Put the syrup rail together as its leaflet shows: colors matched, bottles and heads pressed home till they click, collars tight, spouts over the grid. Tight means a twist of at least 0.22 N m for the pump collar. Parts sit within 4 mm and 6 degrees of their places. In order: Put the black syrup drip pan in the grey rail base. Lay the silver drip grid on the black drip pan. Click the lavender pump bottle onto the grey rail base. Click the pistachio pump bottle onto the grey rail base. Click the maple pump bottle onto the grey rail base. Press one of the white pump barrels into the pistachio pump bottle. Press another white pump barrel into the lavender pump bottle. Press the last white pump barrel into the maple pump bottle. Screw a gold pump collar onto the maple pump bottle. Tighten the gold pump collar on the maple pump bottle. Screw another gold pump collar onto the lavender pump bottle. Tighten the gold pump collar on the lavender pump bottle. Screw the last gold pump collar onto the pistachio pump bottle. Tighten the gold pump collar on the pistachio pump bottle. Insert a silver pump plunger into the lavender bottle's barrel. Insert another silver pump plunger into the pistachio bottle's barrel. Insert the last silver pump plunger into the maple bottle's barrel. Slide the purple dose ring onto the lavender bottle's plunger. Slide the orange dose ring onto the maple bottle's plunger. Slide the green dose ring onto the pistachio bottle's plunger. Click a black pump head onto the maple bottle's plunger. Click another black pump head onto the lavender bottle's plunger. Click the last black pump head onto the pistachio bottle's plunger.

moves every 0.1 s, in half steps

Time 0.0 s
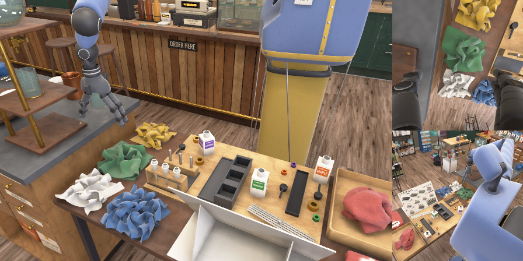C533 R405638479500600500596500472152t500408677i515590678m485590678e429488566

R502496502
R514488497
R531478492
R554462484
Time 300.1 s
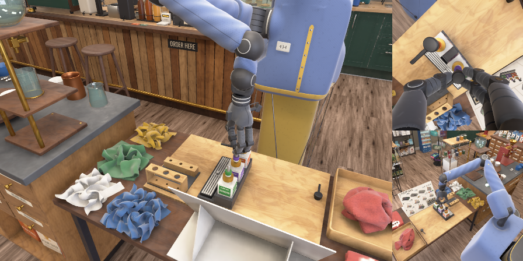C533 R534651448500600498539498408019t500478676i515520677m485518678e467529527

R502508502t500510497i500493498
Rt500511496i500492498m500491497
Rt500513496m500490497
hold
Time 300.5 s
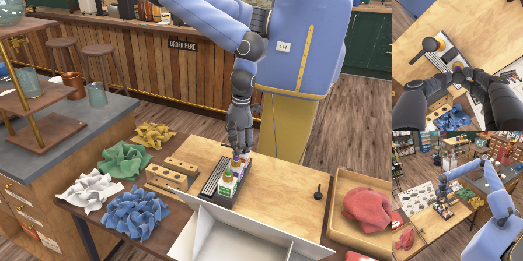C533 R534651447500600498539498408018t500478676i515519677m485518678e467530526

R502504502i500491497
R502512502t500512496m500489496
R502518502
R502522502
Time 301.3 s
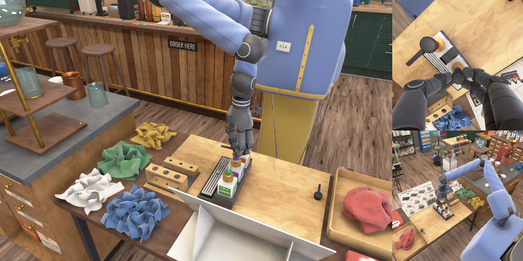C533 R535653447500600497539498408018t500478676i515519677m485518677e468530526

hold
R502514502t500509497i500494499m500492498
R502506502t500503499i500498499m500497499
R502500502t500499500i500501500m500501500
R503500504t500498500i500502500m500502500
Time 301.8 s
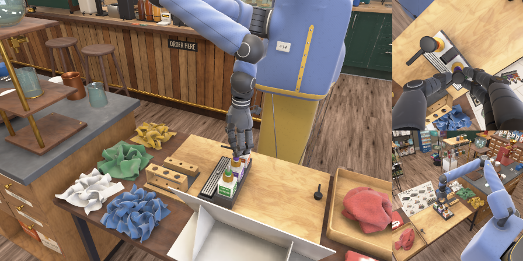C533 R534653447500600498539498408020t500477676i515520677m485518678e468531526

R503500504t500497500i500503500m500503500
Rt500496500i500504500m500504500
Rt500493500i500508500m500510500
Rt500495500i500507501
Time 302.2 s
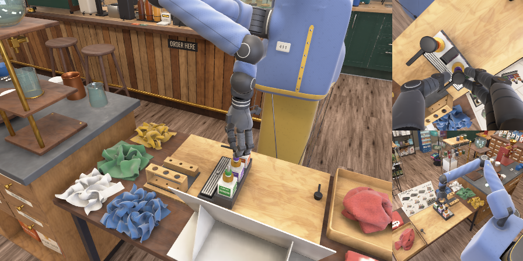C533 R534653448500600498539498408029t500472676i515525677m485523678e467531526

Rm500506500
R502494502t500499501
R504472499500498500500
R506450499500494500500
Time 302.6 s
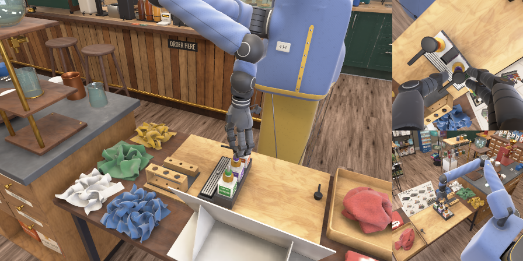C533 R534652448500600498539498408038t500469677i515529678m485529678e467530526

R514436497500482502500e514462508
R524440498502464502500t500499499i500501500m500501500e522458500
R537458493502442502500t500499499e528464489
R545482490502426502500t500499500e533476478
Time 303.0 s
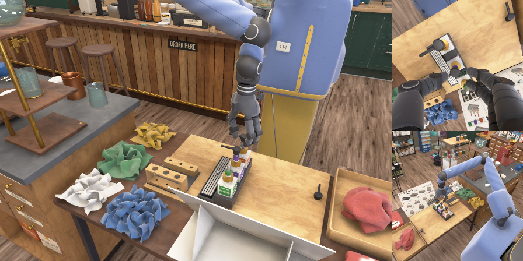C533 R539640447500600498561499421039t500468676i515530678m485530678e472521527

R550506487500416502500e537486469
R552520486500412502500e538494465
R553526488500410502500e538498465
R553528490500408500500e540498464
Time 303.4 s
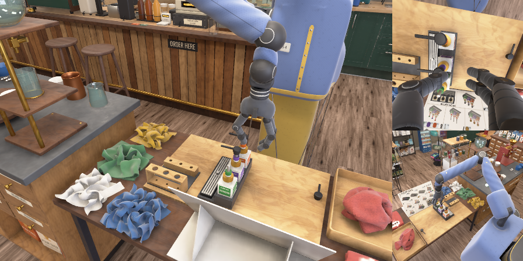C533 R549644444499600499596500472040t500468677i515530678m485530678e481518520

R555528488500408500500e542500462
R555528488500408502500e544500461
R555532488500408502500e546500461
R555530488500410500500e546498465
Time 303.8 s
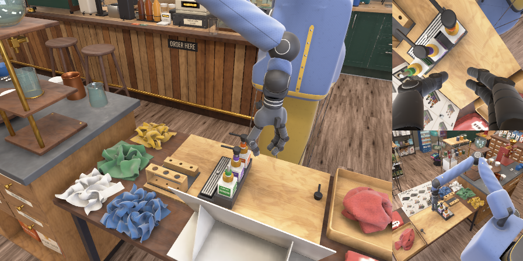C533 R560651441499600499592501538040t500468677i515530678m485530678e491517512

R553530488500410500500e548498465
R553530490500410500500e551500466
R553528488500410500500e553498466
R553528488500408500500e555500468
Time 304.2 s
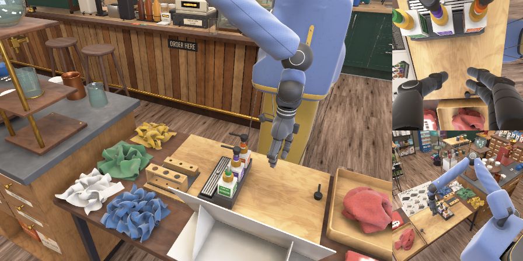C533 R571657439500600499549501587040t500468677i515530678m485530678e503515504

R555528488500410500500e557500467
R555530490500410500500e559500469
R553528488500410500500e563500468
R553530488500408500500e566500470
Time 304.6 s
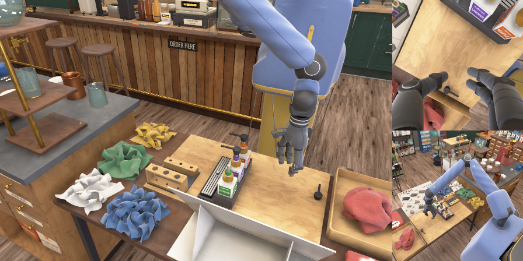C533 R582664436500600500484500599040t500468677i515530678m485530678e516514498

R555530488500408500500e566500472
R553530488498410500500e568500473
R553528488498410500500e571500475
R553528488500408500500e567508476
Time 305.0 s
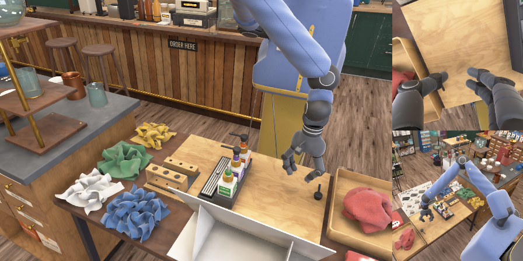C533 R593671433500600500426500567040t500468677i515530678m485530678e532513492

R553530488500410500500e546528473
R553530488500410500500e540534472
R553528490500412500500e521550470
R551526489500416500500e496570468
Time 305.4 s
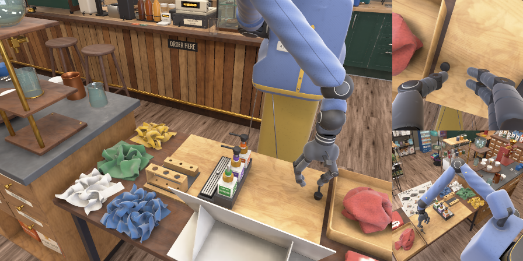C533 R604677430499600500400499508040t500468677i515530678m485530678e541519487

R539524493500432500500e481574473
R530516495500450500500e482564479
R518510499500468500500e494538487
R512504500500482500500e503516493
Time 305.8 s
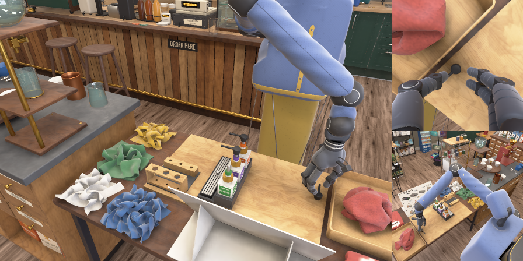C533 R610682429500600501405500469040t500468677i515530678m485530678e538531482

R508500501500492500500
hold
hold
hold
hold
